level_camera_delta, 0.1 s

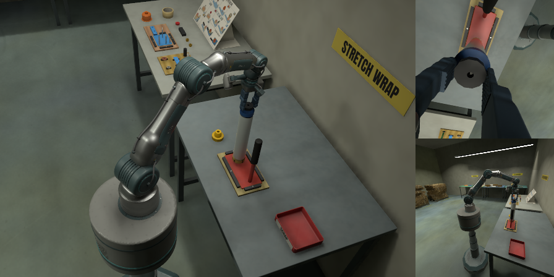R 232 1139 1312, -8 100 -2, -92 -8 -39, 47. Base. Camera 1551, 4 72 69, 100 -6 0

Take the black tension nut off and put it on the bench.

R509499488499437499490 B500500500
